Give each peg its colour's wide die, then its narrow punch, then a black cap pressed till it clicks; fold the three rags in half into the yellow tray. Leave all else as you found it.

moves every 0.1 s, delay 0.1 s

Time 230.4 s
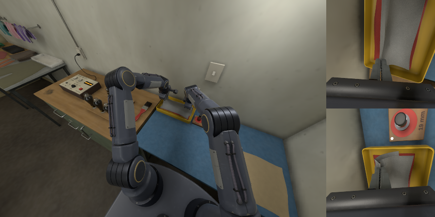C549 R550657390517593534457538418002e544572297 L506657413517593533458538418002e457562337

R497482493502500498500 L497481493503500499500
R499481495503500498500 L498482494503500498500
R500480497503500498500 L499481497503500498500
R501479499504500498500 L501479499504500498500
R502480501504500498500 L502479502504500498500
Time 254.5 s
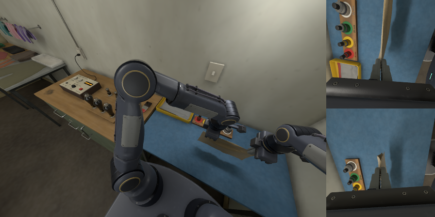C549 R600632298509598517455519413002e581536221 L557632320509598517455519413002e481541308

R474498516502499499500 L474498517502500499500
R474498516502500499500 L475498517502500499500
R476498516502500499500 L475498516502500500500
R477498516502500499500 L476498515502500500500
R477498515502500499500 L477499515502500499500
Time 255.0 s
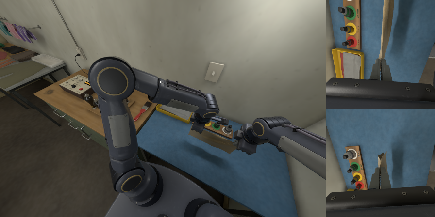C549 R586632307511597520455523414002e579536228 L543631330510597520455523413002e467539306

R478499515502500499500 L478499515502500499500
R479499514 L479499514502500499500
R480499513502500500500 L479499513
R481499512502500500500 L481499513
R482499511502500499500 L482499512502500500500
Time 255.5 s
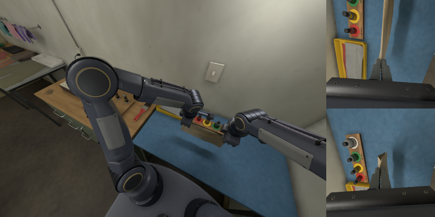C549 R576631315512597523455526414002e577535234 L533631337512597523456526414002e459538304

R484499510 L484499510
R490499506 L490499506
R497499502
L500499499
hold
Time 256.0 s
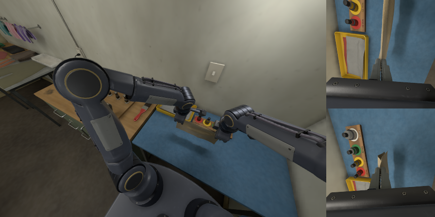C549 R570631319513596524456527415002e575535238 L527631341512596524456527415002e455538302

L500499499500500499500
hold
hold
R501500499
hold
